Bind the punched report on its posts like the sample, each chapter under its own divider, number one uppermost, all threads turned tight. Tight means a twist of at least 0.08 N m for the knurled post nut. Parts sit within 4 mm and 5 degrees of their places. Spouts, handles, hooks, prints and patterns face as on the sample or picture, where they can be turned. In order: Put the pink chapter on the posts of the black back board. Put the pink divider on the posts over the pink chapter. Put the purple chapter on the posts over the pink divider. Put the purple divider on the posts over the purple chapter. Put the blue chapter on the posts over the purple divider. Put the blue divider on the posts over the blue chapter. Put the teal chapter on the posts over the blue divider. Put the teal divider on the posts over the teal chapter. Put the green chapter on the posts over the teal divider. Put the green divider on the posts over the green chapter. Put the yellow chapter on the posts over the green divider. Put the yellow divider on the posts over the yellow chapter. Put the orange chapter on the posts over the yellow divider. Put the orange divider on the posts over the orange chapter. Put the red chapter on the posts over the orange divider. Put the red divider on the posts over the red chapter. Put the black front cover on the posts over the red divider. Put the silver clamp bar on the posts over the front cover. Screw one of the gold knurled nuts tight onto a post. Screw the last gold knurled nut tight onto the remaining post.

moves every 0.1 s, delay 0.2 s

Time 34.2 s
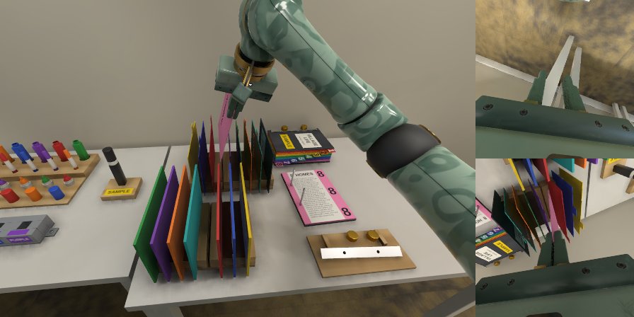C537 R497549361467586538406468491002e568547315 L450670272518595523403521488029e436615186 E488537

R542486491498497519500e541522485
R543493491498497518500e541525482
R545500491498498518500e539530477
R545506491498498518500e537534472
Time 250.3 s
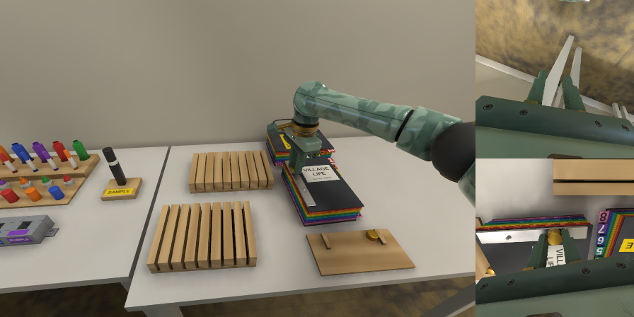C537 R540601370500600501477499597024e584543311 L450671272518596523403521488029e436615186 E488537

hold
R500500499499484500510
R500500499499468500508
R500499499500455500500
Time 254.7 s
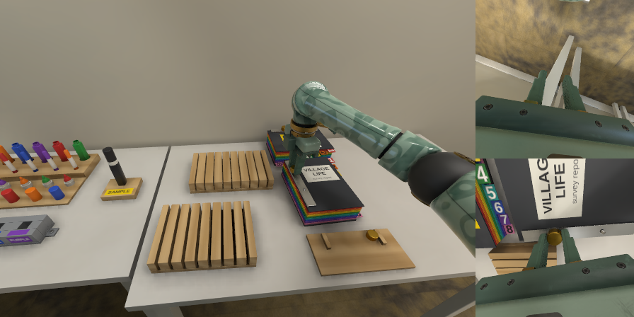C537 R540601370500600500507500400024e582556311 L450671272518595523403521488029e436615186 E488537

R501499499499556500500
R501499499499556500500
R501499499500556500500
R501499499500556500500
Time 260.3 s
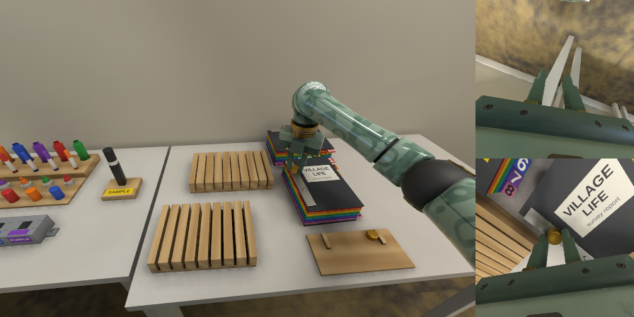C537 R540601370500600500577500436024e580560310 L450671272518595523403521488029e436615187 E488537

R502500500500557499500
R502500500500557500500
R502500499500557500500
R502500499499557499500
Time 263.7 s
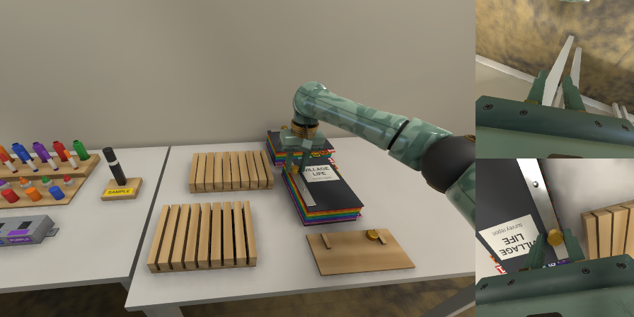C537 R541602370500600500405500467032e583550311 L450671272518595523403521488029e436615186 E488537

R500500500500444500500
R501500499500444500500
R500499500500444500500
R500500500500445500500
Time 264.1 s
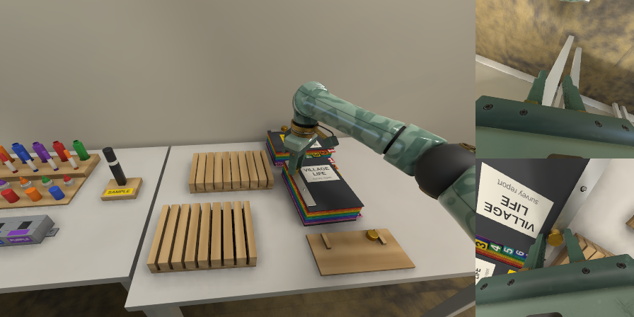C537 R541602370500600499449500414032e582554311 L450671272518595523403521488029e436615186 E488537

R500500500500444500500
R500500499500444500500
R500499499501444500500
R500499500500444500500
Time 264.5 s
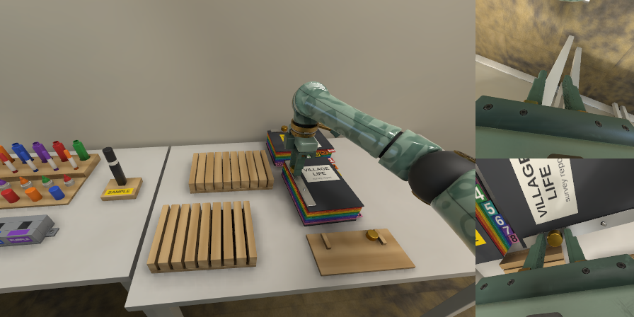C537 R541602370500600500527499404032e581557311 L450671272518595523403521488029e436615186 E488537

R500499500500444500500
R500500500500444500500
R500500499500444500500
R500499499500444501500
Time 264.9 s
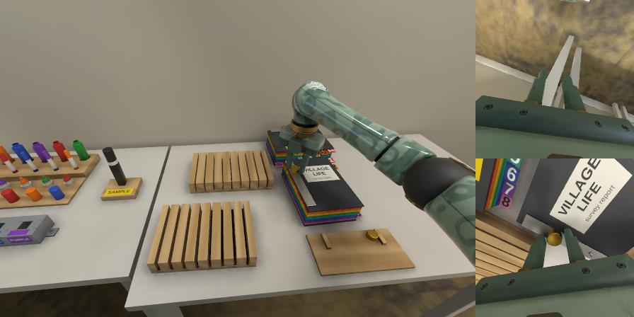C537 R541602370501600500588499452032e580560310 L450671272518595523403521488029e436615186 E488537

R500500500500445501500
R500500500500445500500
R500500500500445500500
R500499500500451500500
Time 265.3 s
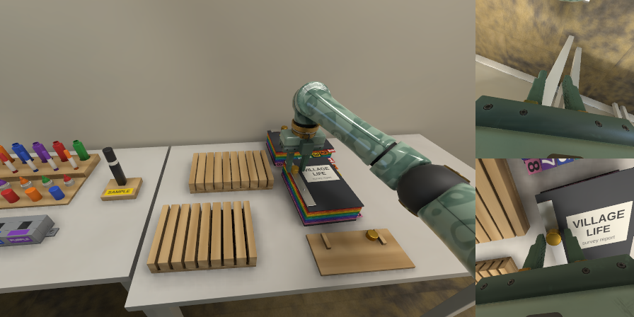C537 R541602370500600500596500530032e578564310 L450671272518595523403521488029e436615186 E488537

R500499499501462500486
R500500499501490500500
R501500500500520500500
R501500500500541500500
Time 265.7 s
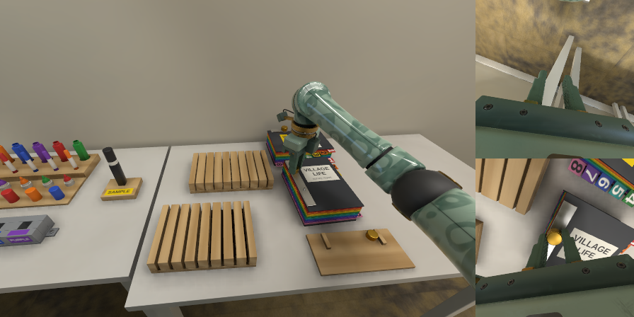C537 R541602370500600501570500571024e577566310 L450671272518595523403521488029e436615187 E488537

R501500500500550500500
R501500500500554500490
R501500500500555499500
R501500500500554499500
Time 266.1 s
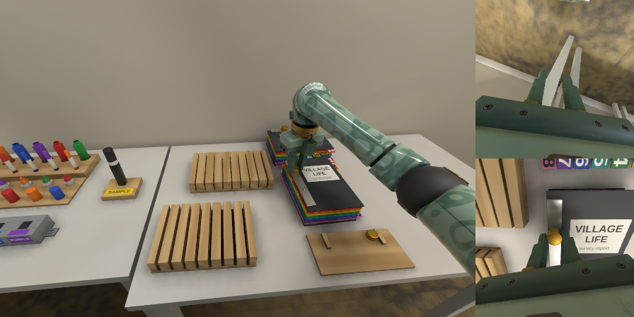C537 R541602370500600500599500514024e579563310 L450671272518595523403521488029e436615187 E488537

R501500500500554500500e502495501
R501500500500554500500
R501500500500554500500
R502500500500554500500
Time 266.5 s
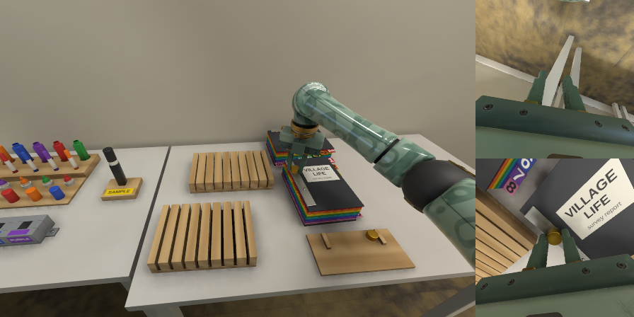C537 R540602370500600500581500441024e580560310 L450671272518595523403521488029e436615187 E488537

R502499500500554500500
R502499500499554500500
R502499499499554499500
R502499499500553499500
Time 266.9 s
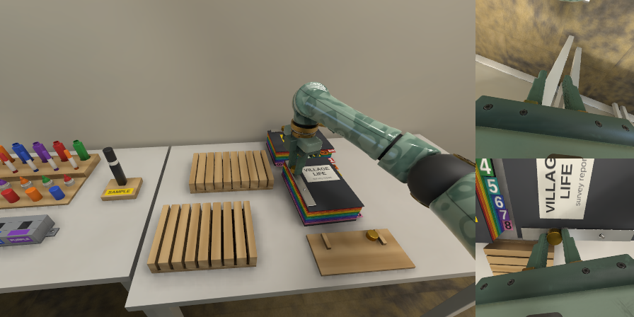C537 R540602370500600500517500402024e582557311 L450671272518595523403521488029e436615186 E488537

R502499499500553499500
R502499499500554500500
R502499499500554500500
R501499499499554500500
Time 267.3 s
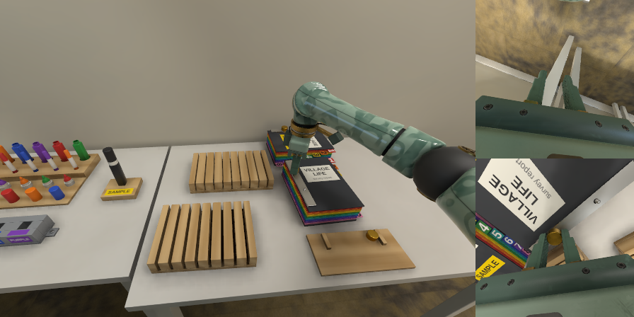C537 R540602370500600500445500417024e583553311 L450671272518595523403521488029e436615186 E488537

R501499498499554500500
R501499498499554500500
R501499498499554500500
R501499498499554500500
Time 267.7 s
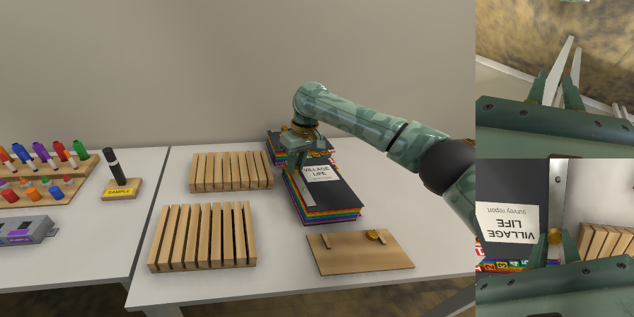C537 R540602370500600500402500479024e583550311 L450671272518596523403521488029e436615186 E488537

R501499498500552500500
R501499498500543500500
R500499498499533500500
R500499499499528500500
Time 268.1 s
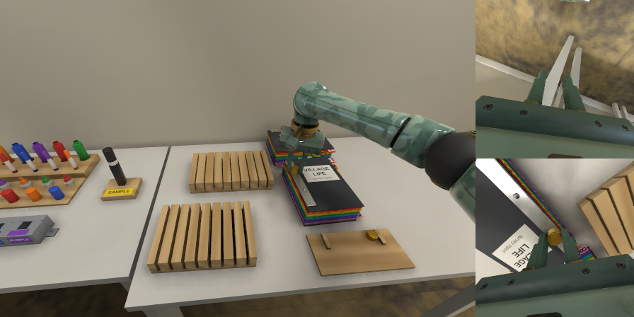C537 R541602370499600500412499547024e584547311 L450671272518595523403521488029e436615186 E488537

R501499499500527500500
R501499499500527500500
R501499499500527499500
R501499499500527499500
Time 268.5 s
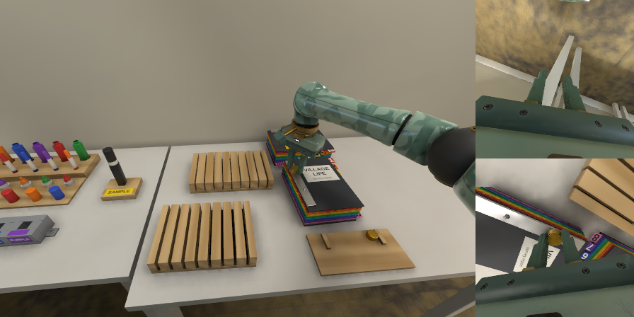C537 R541602370499600500436499577024e584546311 L450671272518595523403521488029e436615186 E488537

R501499499500526500500
R501499499500517500500
hold
hold
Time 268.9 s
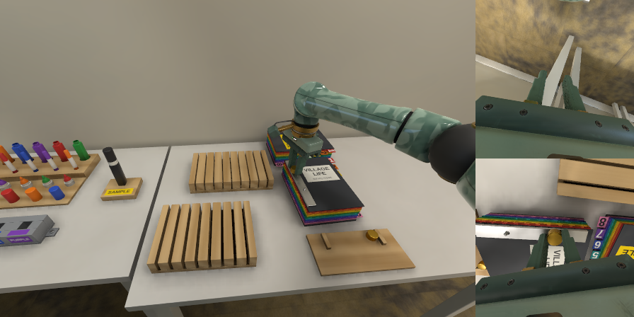C537 R541602370500600500465500594024e584544311 L450671272518596523403521488029e436615186 E488537

hold
R500499499500508500500
R500499499500514500500
R500499499500511500500
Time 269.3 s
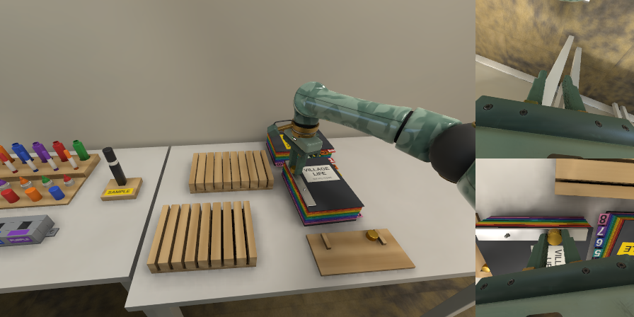C537 R541602370500600500469500595024e584544311 L450671272518595523403521488029e436615186 E488537

hold
hold
R500500499499500500508
hold
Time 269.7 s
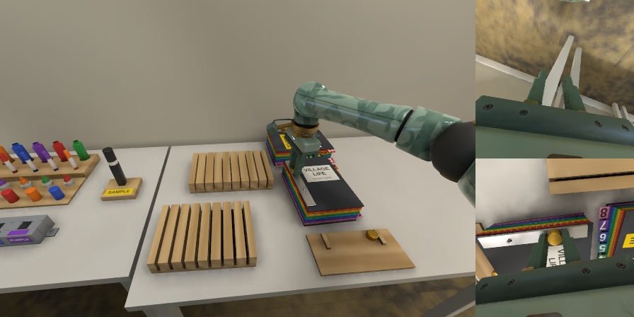C537 R541602370500600501478499598024e584543311 L450671272518596523403521488029e436615186 E488537

R500499499500500500510
R500496499500500500508
R500491499
R500485499500498500500
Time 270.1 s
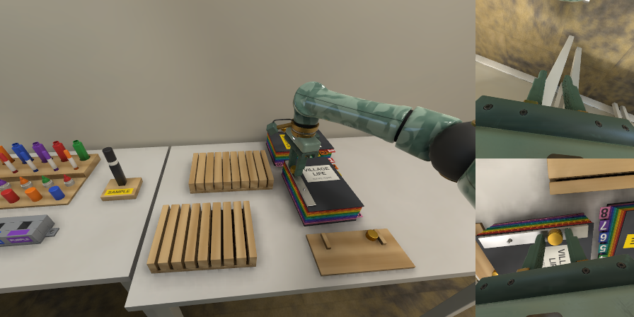C537 R541601370500600500478500598033e584543311 L450671272518595523403521488029e436615187 E488537

R501481498500495500504
R504481496500490500500
R506484494500486500503
R508488492500483500500
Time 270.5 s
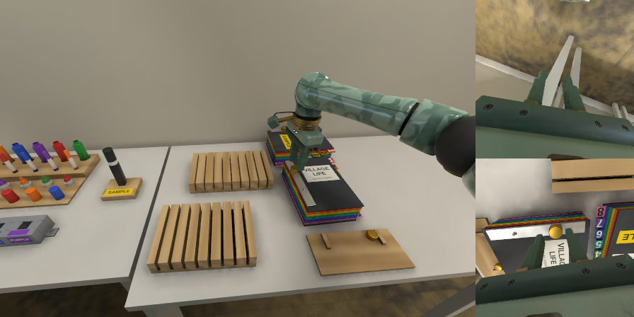C537 R541595369500600500471500596037e585540311 L450671272518595523403521488029e436615187 E488537

R510492490500481500504
R511495488500480500500
R512497487500480500503
R512498487500481500500
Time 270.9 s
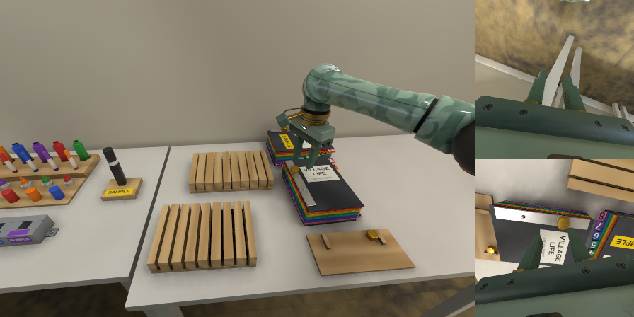C537 R545591365500600500447500585044e591540308 L450671272518595523403521488029e436615187 E488537

R512499488499481500503
R512500488499480500500
R511501487500480500503
R512501487500481500500
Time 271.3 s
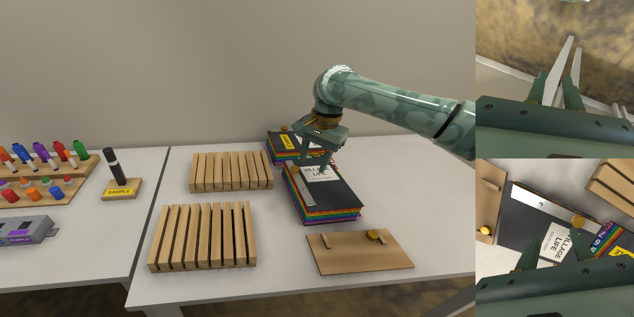C537 R550591360500600500425500566050e597541305 L450671272518595523403521488029e436615187 E488537

R512501487500481500503
R512501488500481500500
R512502487499480500500
R512503487499480500500
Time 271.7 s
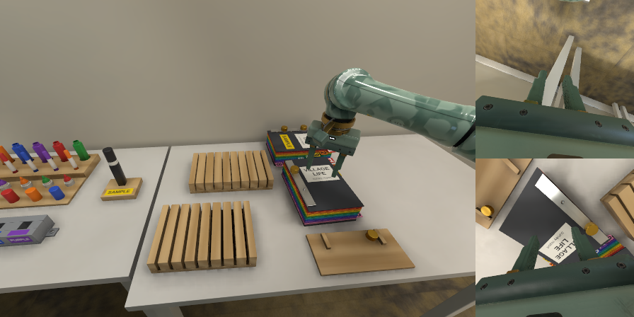C537 R555591355500600500410499543056e603543301 L450671272518595523403521488029e436615187 E488537

R512503488500481500500
R511503488500481500500
R511502488500480500500
R512503487500480500500
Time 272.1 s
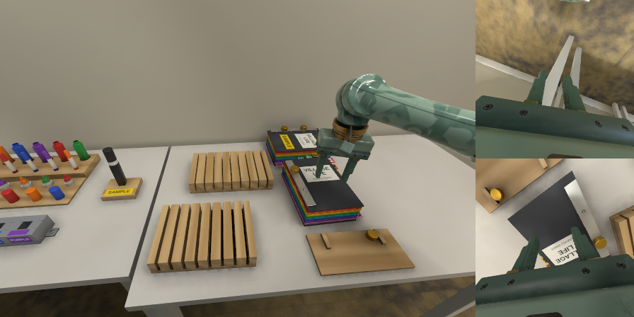C537 R560593350499600500401499516056e608544296 L450671272518595523403521488029e436615187 E488537

R512504487500481499500
R511504488500481500500
R511504488499481500500
R512504488499481500500
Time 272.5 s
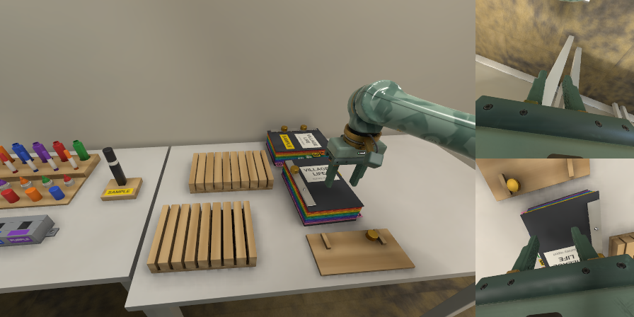C537 R564594345500600500401500487056e613546291 L450671272518595523403521488029e436615187 E488537

R512504488500480500500
R511504488500480500500
R511505488500481500500
R511505488500481500500
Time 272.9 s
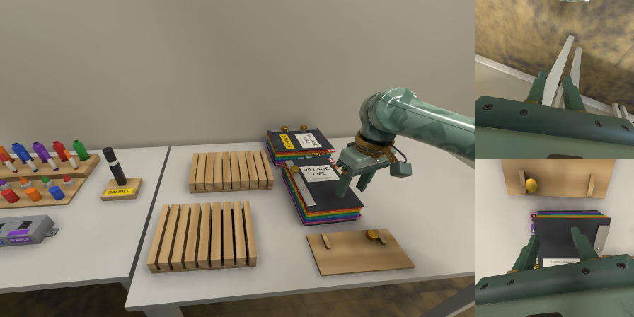C537 R569596340500600500408500460056e618547286 L450671272518595523403521488029e436615187 E488537

R512505488500480500500
R512505488500480500500
R511506488500481500500
R510506488500481499500
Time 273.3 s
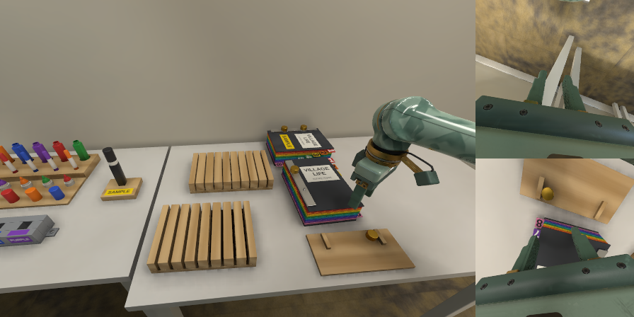C537 R574598335500600500423500436056e622547280 L450671272518595523403521488029e436615187 E488537

R510506489500481500500
R511507489500480500500
R511508489500480500500
R509509490500481500500
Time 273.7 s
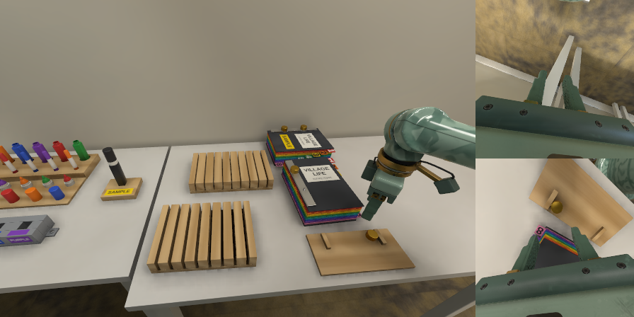C537 R578601330500600500444500417056e625547275 L450671272518595523403521488029e436615187 E488537

R507509492500483500500
R505508494500487500500
R503506496500491499500
hold
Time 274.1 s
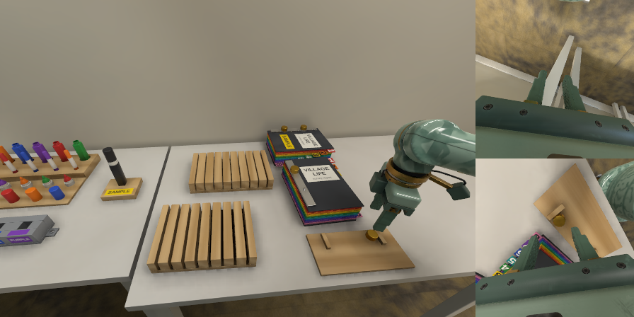C537 R581605327500600500466500406056e627546270 L450671272518595523403521488029e436615187 E488537

hold
hold
R501501499500497500477
R500503498500493500500
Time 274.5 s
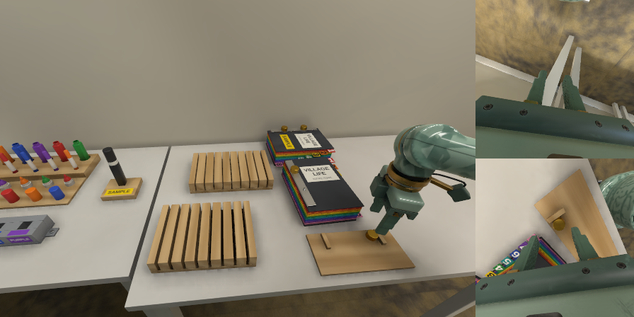C537 R582606327501600500470500405056e627546270 L450671272518595523403521488029e436615187 E488537

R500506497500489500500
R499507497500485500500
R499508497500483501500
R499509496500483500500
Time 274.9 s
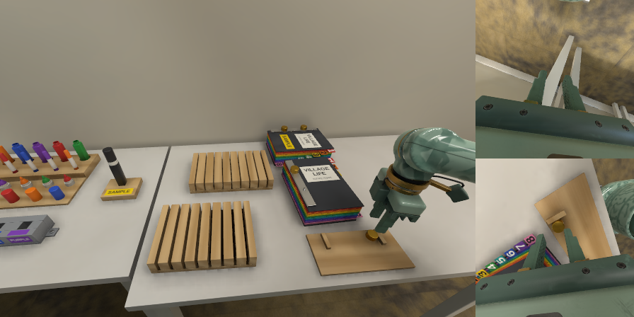C537 R582608326501600500484500401033e627547270 L450671272518595523403521488029e436615187 E488537

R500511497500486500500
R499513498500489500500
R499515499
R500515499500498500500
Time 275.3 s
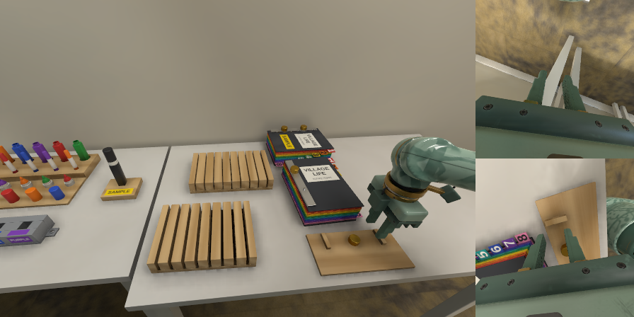C537 R581613325500600500505500400033e627548269 L450671272518595523403521488029e436615187 E488537

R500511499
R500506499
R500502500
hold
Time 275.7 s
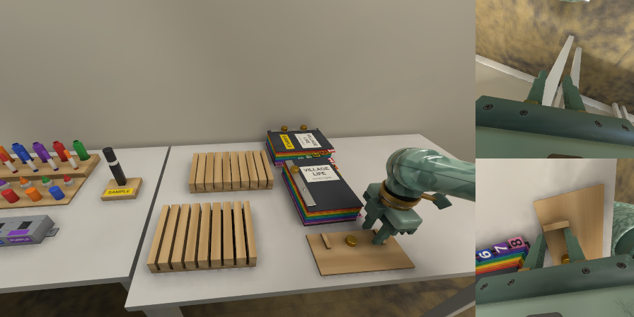C537 R581618324500600500507500400033e627549270 L450671272518595523403521488029e436615187 E488537

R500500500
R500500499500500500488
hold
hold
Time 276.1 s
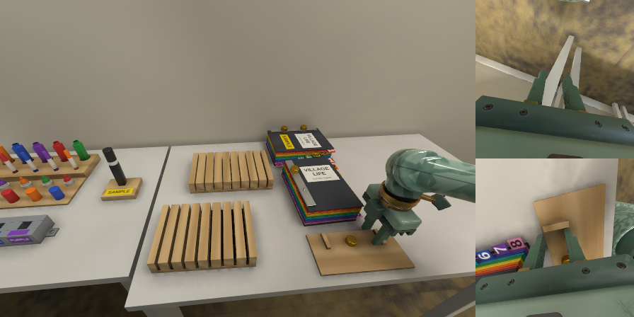C537 R581618324500600500507500400024e627549270 L450671272518595523403521488029e436615187 E488537

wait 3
R500496500500500500507
R500491500500500500512
R499486500500497500500
R499483499500494500500
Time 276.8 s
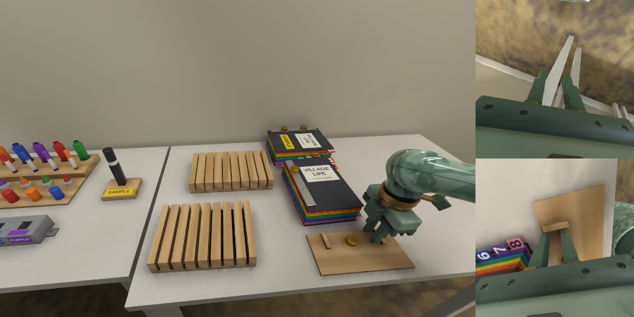C537 R581617324500600500507500400032e627548270 L450671272518595523403521488029e436615187 E488537

R497484499500490500500
R495487499500486500500
R493491498500482500500
R493493498500481500500
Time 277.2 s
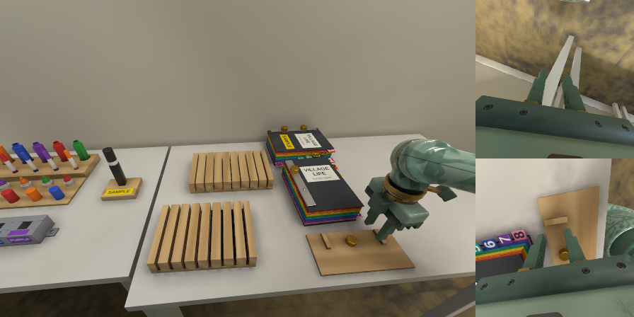C537 R581611324500600500517500402033e627547270 L450671272518595523403521488029e436615187 E488537

R492493498500481500500
R492493498500481500500
R492494497500481500500
R492494497500481500500
